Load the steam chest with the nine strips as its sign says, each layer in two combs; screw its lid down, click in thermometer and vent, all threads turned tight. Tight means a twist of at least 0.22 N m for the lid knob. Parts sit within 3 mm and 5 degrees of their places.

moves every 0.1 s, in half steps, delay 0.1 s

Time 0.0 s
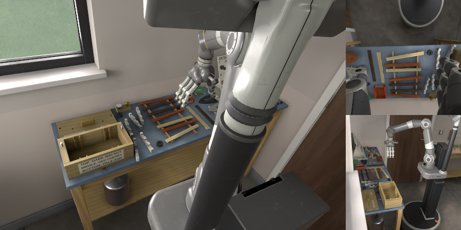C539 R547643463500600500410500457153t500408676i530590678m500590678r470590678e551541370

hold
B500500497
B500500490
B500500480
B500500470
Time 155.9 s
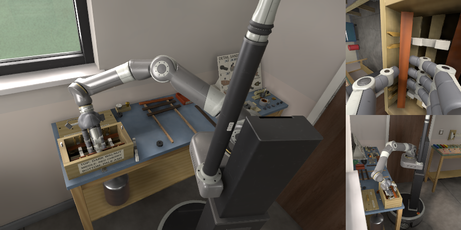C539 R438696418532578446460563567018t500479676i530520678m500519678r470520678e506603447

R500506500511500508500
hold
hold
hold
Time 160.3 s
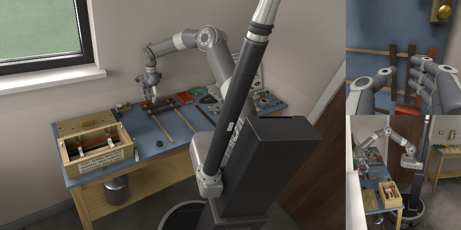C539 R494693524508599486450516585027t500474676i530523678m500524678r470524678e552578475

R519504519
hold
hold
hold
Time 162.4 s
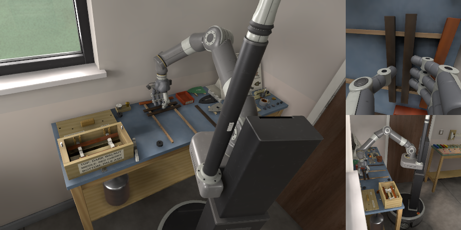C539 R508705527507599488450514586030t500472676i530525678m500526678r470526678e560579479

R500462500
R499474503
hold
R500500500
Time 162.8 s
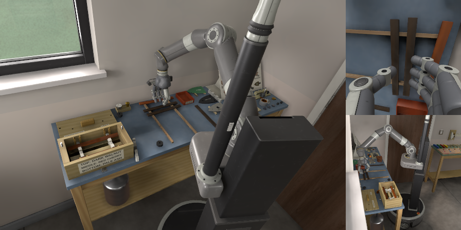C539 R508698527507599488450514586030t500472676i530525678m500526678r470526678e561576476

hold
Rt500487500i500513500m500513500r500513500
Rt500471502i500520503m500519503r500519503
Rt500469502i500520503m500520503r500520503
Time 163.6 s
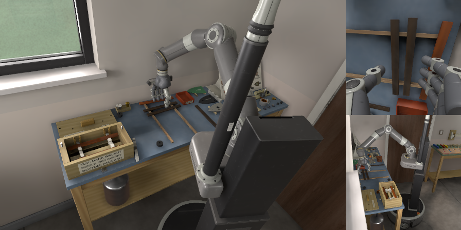C539 R508698527507599488450514586086t500444679i530553680m500553681r470553681e561576476

Rt500491501i500511499m500512499r500512499
Rt500491501i500508500m500509500r500509500
Rt500491500i500506500m500507500
Rt500491500i500506500m500507500r500506500
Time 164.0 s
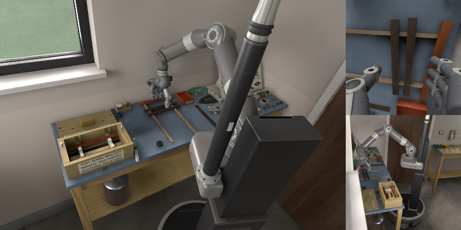C539 R508698527507599488450514586114t500434680i530570680m500571680r470571680e561576476

Rt500491499i500506500m500507500r500506500
Rt500491499i500506500m500507499r500506500
Rt500491499i500506500m500507499r500506500
R490498499504504503500t500491498i500506500m500507499r500506499
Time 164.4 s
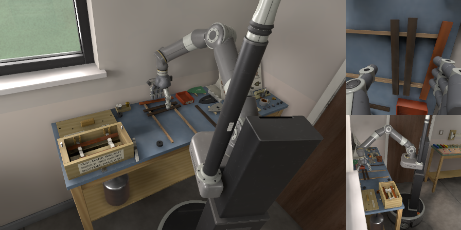C539 R508698527507599488450514586132t500425680i530577680m500580680r470579680e561576476

R479496495509506504500t500491498i500506500m500506499r500507499
R471494493512508505500t500490497i500506499m500506499r500507499
R466494491513508507500t500490497i500507498m500504499r500506498
R468496492513508507500
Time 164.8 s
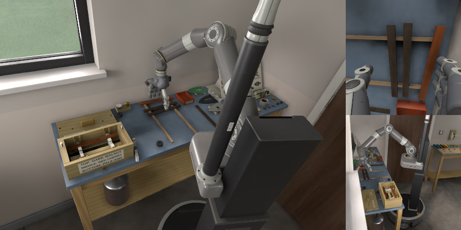C539 R504698526504600493454508588150t500414678i530585680m500588679r470587679e560573474

R477498494510506506500i500504499
R487498498r500501500
R495498498501502502500
hold
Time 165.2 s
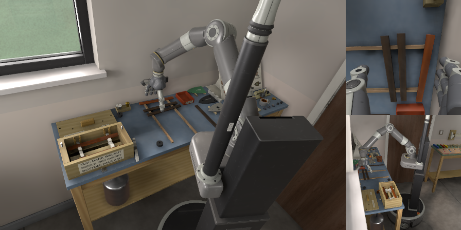C539 R499697525500600500457500590153t500407676i530591678m500590678r470590678e558571471

R500500500
R505502502
R521510509
R535522518
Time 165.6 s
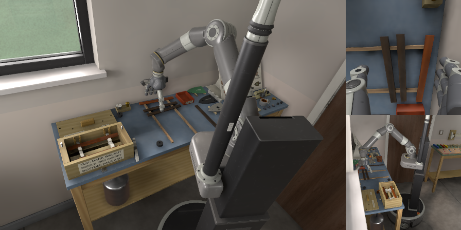C539 R499697525500600500458500591153t500407676i530591678m500590678r470590678e559571471

R536532517
R530540513
R514540506
R504534503
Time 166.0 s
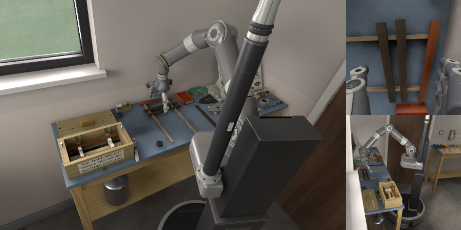C539 R506704529500600500458500591153t500407676i530591678m500590678r470590678e561573474

R500520500e501510511
hold
hold
hold
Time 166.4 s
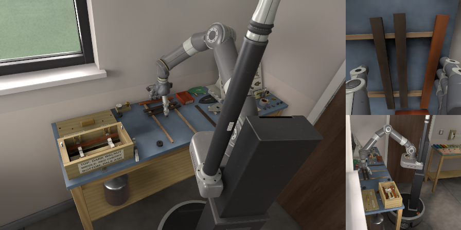C539 R506708529500600500458500591153t500407676i530591678m500590678r470590678e561576477

R503498494
R508498485
R510500481
R509498484
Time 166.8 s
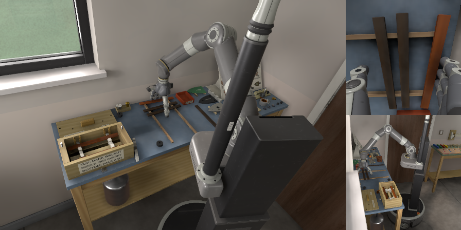C539 R507708527500600500458500591153t500407676i530591678m500590678r470590678e561575476

R506488490
R502476492
R501466497
R498464501
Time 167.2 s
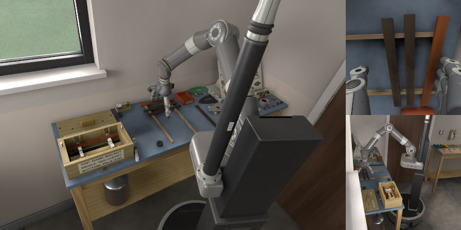C539 R508706525500600500458500591153t500407676i530591678m500590678r470590678e563572474

R499478503
hold
hold
R500500500
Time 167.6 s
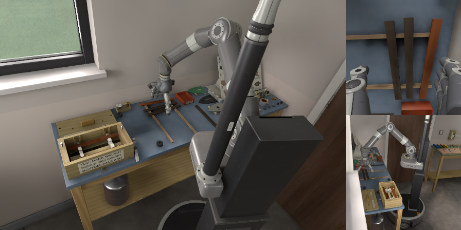C539 R508701525500600500458500591153t500407676i530591678m500590678r470590678e564569472

Rt500501499i500499499m500499499r500499499
Rt500499499i500492502m500491503r500491503
Rt500521507i500479506m500479506r500479506
Rt500533510i500479506m500479506r500479506
Rt500533510i500479505m500478505r500478505
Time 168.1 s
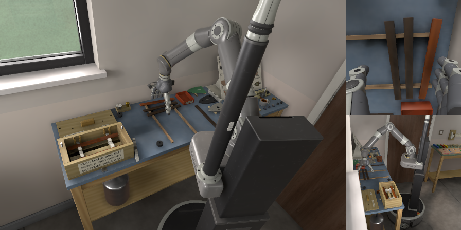C539 R508701525500600500458500591150t500410676i530583680m500582680r470582680e564569472

Rt500529506i500478503m500478503r500478503
Rt500520502i500478502m500478502r500478502
Ri500478501m500478501r500478501
Rt500510499i500478499m500478499r500478499
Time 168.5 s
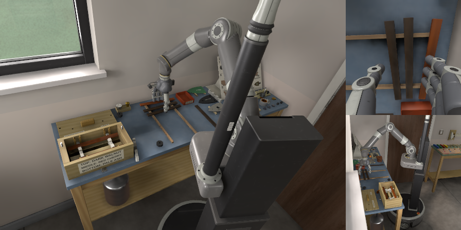C539 R508701525500600500458500591087t500445686i530556685m500555686r470555686e564569472

Rt500511498i500479498m500481498r500480498
Rt500513497i500483497m500485497r500485497
Rt500514497i500488497m500489497r500489497
Rt500514496i500491497m500492497r500492497
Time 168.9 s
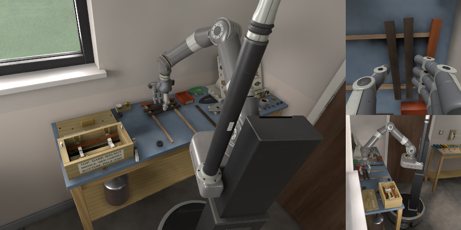C539 R508701525500600500458500591051t500458685i530531684m500531684r470531684e564569472

R498498501t500514495i500493497m500493497r500493497
R490494510t500512494i500494496m500494496r500494496
R480490522503500501500t500510495i500496497m500495497r500495497
R468488538505500502500t500506496
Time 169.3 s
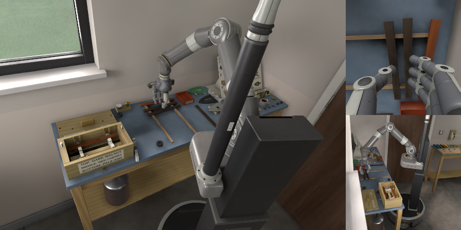C539 R507700526500600500458500591026t500473680i530521680m500522680r470522680e563570472

R461488546505500502500
R464490542504500503500
R471492531
R484496517503500501500
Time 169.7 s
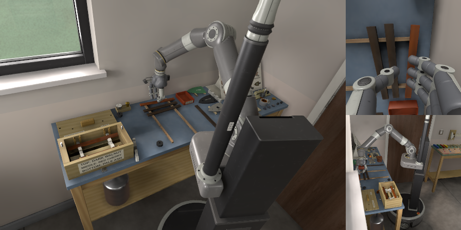C539 R499698535499600503458497591017t500479676i530519678m500519679r470519678e559574475

hold
hold
hold
R512512509t500493500i500506500m500506500r500506500
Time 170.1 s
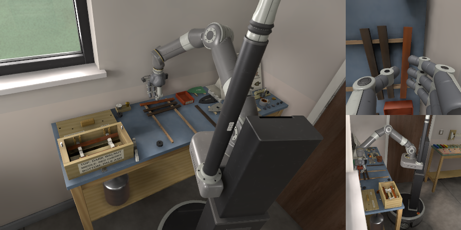C539 R497697537498600504458496591017t500479676i530519678m500519678r470519678e558575475

R521524518
R521536518t500494500
R516538512
R507536505t500499500
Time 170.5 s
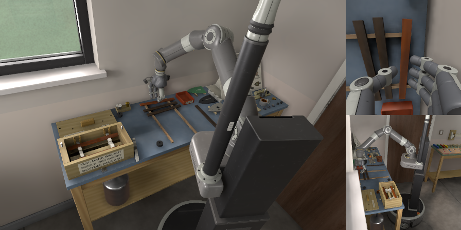C539 R501702540498600504458496591028t500474676i530524678m500524679r470524678e559578478

R501530502
R500518500
hold
hold
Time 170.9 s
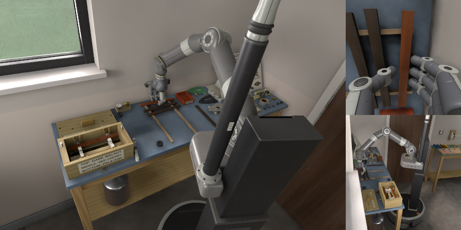C539 R502709540498600504458496591030t500473676i530525678m500525679r470525679e558581480

hold
Rt500504500i500496500m500495500r500495500
Rt500505500i500495500m500494500r500494500
Rt500505500i500495500m500494500r500494500
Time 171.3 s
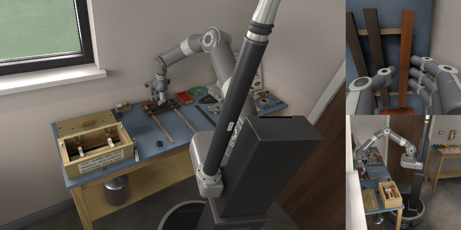C539 R502709540498600504458496591026t500474676i530523678m500523679r470523679e558581480

Rt500505500i500495500m500494500r500494500
Rt500501500i500495500m500494500r500494500
Ri500499499m500498499r500498499
Rt500505498i500499499m500498498r500498498
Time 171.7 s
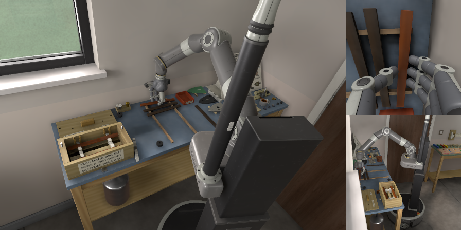C539 R502708540498600504458495591019t500476676i530519679m500518679r470518679e558581480

Rt500509497i500498499m500497498r500498498
R500498500t500510497i500497499r500497499
R500492500m500496499
R500482500i500496499r500496499
